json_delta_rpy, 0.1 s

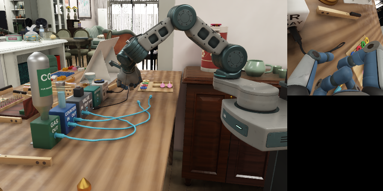R 503 -402 54, -9 -70 -71, -98 -4 18, 19, tips 0 -18 158, 21 0 125, 0 20 158, 23 0 99. Base. Camera 616 820 380, -14 -95 -29, -99 15 0

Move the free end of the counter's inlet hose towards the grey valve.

{"arm": {"position": {"x": 1.4, "y": -9.2, "z": -0.3}, "rotation": {"roll": -0.1, "pitch": 0.6, "yaw": 0.0}}}
